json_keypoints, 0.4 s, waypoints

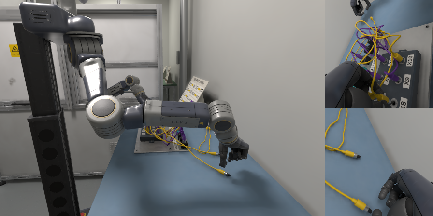R 503 -496 49, 0 0 -100, 91 41 0, 9, tips 17 30 106, 18 64 108, 6 43 74, -10 40 66, -21 39 59. L 357 -13 83, 9 2 -100, -41 91 -2, 0, tips 14 -37 124, 16 -59 125, 7 -45 63, -10 -43 56, -22 -42 51. Base. Camera 100 -929 405, 34 90 -26, 93 -36 -1
{"right": {"points": [503.5, -496.0, 168.7, 490.2, -501.9, 48.7, 516.8, -489.9, 48.7], "thumb": [17.4, 29.7, 106.2], "index": [17.9, 64.4, 107.7], "middle": [6.4, 43.4, 74.2], "ring": [-9.9, 40.3, 65.8], "little": [-21.3, 39.2, 59.5]}, "left": {"points": [345.9, -15.5, 202.2, 352.9, -3.7, 82.6, 361.2, -22.2, 82.9], "thumb": [14.4, -36.9, 123.8], "index": [15.6, -59.3, 125.1], "middle": [6.7, -44.9, 62.6], "ring": [-10.1, -43.4, 55.8], "little": [-22.0, -42.2, 50.8]}, "base": [0.0, 0.0, 0.000]}

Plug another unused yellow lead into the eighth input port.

{"right": {"points": [504.0, -495.2, 169.4, 490.6, -501.1, 49.5, 517.3, -489.0, 49.4], "thumb": [17.4, 29.4, 106.3], "index": [17.8, 64.5, 107.7], "middle": [6.4, 43.4, 74.3], "ring": [-10.0, 40.3, 65.9], "little": [-20.6, 38.9, 59.7]}, "left": {"points": [346.4, -14.8, 202.7, 353.5, -3.1, 83.1, 361.6, -21.4, 83.5], "thumb": [17.8, -60.7, 113.9], "index": [20.5, -35.4, 114.4], "middle": [6.6, -44.7, 62.4], "ring": [-10.3, -43.6, 55.6], "little": [-21.6, -42.2, 50.9]}, "base": [0.1, 0.0, 0.000]}
